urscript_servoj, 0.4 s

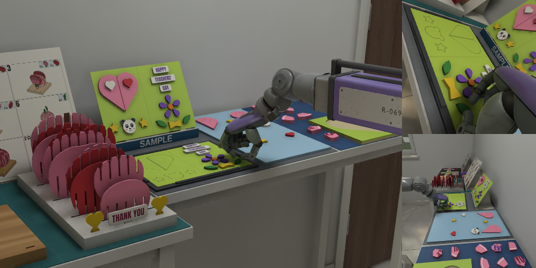R joints 10 87 26 21 -55 -36, 649 -38 6, 0 0 -100, 95 32 0, 0, tips 17 35 104, 19 61 103, 7 33 75, -7 29 68, -16 31 60. Torso joints 546. Base. Camera -221 1232 601, 58 -75 -33, -78 -62 2
servoj([0.1757, 1.5126, 0.026, 0.3622, -0.9571, -0.6254])
rq_move(255)
set_thumb([0.017, 0.035, 0.104])
set_index([0.019, 0.061, 0.103])
set_middle([0.007, 0.033, 0.075])
set_ring([-0.007, 0.029, 0.068])
set_little([-0.016, 0.031, 0.060])
set_torso([0.546])
set_base([0.000, 0.000, 0.0000])

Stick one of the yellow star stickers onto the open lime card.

servoj([0.2239, 1.5436, 0.033, 0.2835, -0.9520, -0.4824])
rq_move(215)
set_thumb([0.017, 0.023, 0.106])
set_index([0.017, 0.072, 0.105])
set_middle([0.006, 0.035, 0.085])
set_ring([-0.009, 0.030, 0.074])
set_little([-0.017, 0.031, 0.068])
set_base([0.000, 0.000, 0.0001])
